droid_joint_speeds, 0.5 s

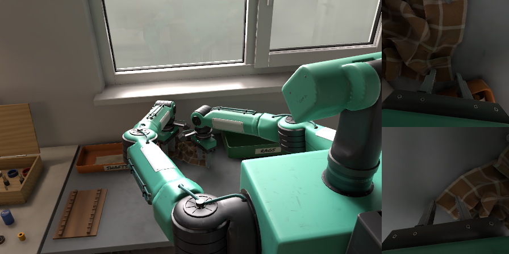R joints 81 -19 -98 24 92 -80 -73, 715 142 20, -1 0 -100, 89 46 -1, 44. L joints 82 20 -96 37 93 -79 -111, 806 279 20, 0 0 -100, -79 62 0, 44. Torso joints 576. Base. Camera -316 307 829, 85 -10 -52, -14 -99 -4

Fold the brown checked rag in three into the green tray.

[-0.04, -0.05, 0.00, -0.10, -0.01, 0.02, -0.05, 0.60, -0.03, -0.03, 0.01, -0.07, 0.00, 0.02, -0.04, 0.63, 0.000, 0.000, 0.000, 0.000]
